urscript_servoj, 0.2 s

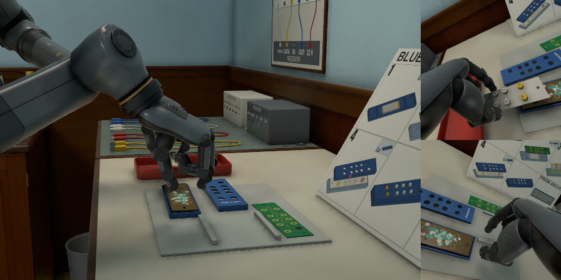R joints -7 24 -48 125 -21 -83 72, 418 -87 68, 5 14 -99, 95 -33 0, 14, tips 17 25 123, 25 68 125, 6 44 75, -13 40 66. L joints 16 65 -63 132 3 -61 93, 437 133 68, 2 -20 -98, -100 -9 0, 16, tips 16 -24 123, 26 -69 124, 6 -44 67, -13 -41 60. Torso joints 709. Camera 230 -805 275, 29 94 -19, 95 -30 0
servoj([-0.1177, 0.4151, -0.8322, 2.1887, -0.3697, -1.4458, 1.2537]) # right
rq_move(218) # right
set_thumb([0.017, 0.025, 0.123]) # right
set_index([0.025, 0.068, 0.125]) # right
set_middle([0.006, 0.044, 0.075]) # right
set_ring([-0.013, 0.040, 0.066]) # right
servoj([0.2743, 1.1267, -1.0924, 2.2987, 0.0472, -1.0696, 1.6220]) # left
rq_move(213) # left
set_thumb([0.016, -0.024, 0.123]) # left
set_index([0.026, -0.069, 0.124]) # left
set_middle([0.006, -0.044, 0.067]) # left
set_ring([-0.013, -0.041, 0.060]) # left
set_torso([0.709])

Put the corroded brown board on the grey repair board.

servoj([-0.0199, 0.2992, -0.9112, 2.0794, -0.4267, -1.5631, 1.2550]) # right
set_thumb([0.017, 0.026, 0.123]) # right
set_index([0.026, 0.068, 0.125]) # right
servoj([0.1855, 1.2835, -1.0018, 2.3101, 0.0860, -0.8798, 1.6450]) # left
rq_move(252) # left
set_thumb([0.017, -0.028, 0.123]) # left
set_index([0.026, -0.066, 0.124]) # left
